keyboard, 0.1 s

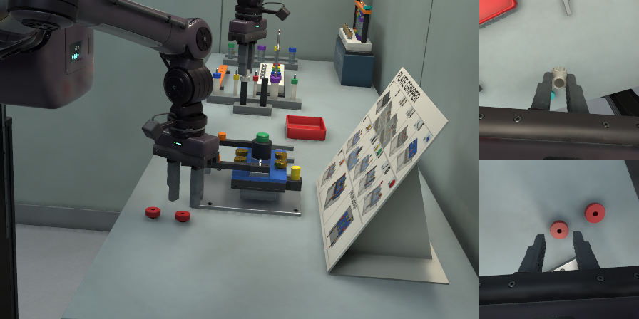R -70 478 1206, 0 100 1, -84 0 54, 36. L 35 342 1728, 0 100 0, -48 0 -88, 17. Base. Camera 525, 2 32 95, 100 -6 0

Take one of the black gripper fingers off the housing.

R> d5 r19 w6 e7 L> x17
